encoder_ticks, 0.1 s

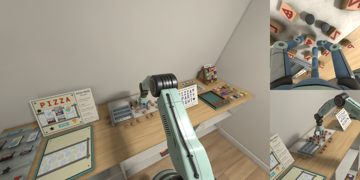R joints 12 50 78 1 47 159, 583 -125 41, 0 0 -100, -99 -15 0, 31, tips 0 -43 147, 12 7 147, -12 7 147. Torso joints 311. Base. Camera 49 177 736, 73 -30 -62, -38 -93 0
2183,2622,2931,2064,2584,3856,31,0,-43,147,12,7,147,-12,7,147,311,0,0,2048

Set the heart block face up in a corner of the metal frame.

2183,2632,2929,2063,2576,3855,31,0,-43,147,12,7,146,-12,7,146,311,0,0,2048
